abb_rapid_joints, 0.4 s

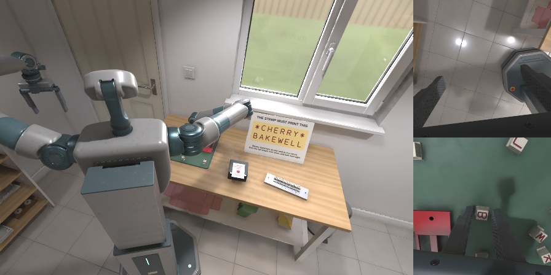R joints 79 53 -114 108 -108 62 95, 514 -318 36, -1 0 -100, 55 84 0, 32. L joints -17 123 24 113 120 -81 32, 475 440 457, 0 0 -100, 0 -100 0, 128. Torso joints 795. Base. Camera -543 -174 1112, 72 -16 -67, -18 -98 4
T_ROB_R: MoveAbsJ [79.3,52.6,-114.1,108.3,-107.9,61.6,94.6], vmax, fine, tool0;
T_ROB_R: g_MoveTo 31.7;
T_ROB_L: MoveAbsJ [-17.5,122.5,23.8,112.5,119.9,-81.2,32.1], vmax, fine, tool0;
T_ROB_L: g_MoveTo 128.0;
Set_torso [795.0];
Set_base [0.0,0.0,0.0];

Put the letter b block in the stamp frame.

T_ROB_R: MoveAbsJ [78.8,52.4,-114.2,107.8,-108.3,61.0,94.6], vmax, fine, tool0;
Set_base [0.0,-0.1,0.0];
